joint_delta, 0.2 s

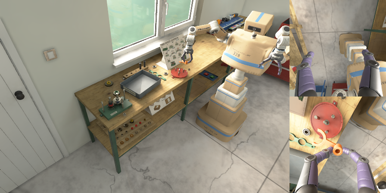R joints 129 -3 135 67 66 50 95, 483 -375 214, 0 0 -100, -42 91 0, 20, tips 0 -18 146, 0 18 146. L joints 165 23 -133 98 -84 61 -129, 329 282 366, 0 0 -100, 0 -100 0, 126, tips 0 75 146, 0 -74 147. Torso joints 452. Base. Camera 1875 493 1151, -52 -54 -66, -73 69 0

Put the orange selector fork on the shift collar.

R501500500500500501500485t500514494i500480492 B518498500
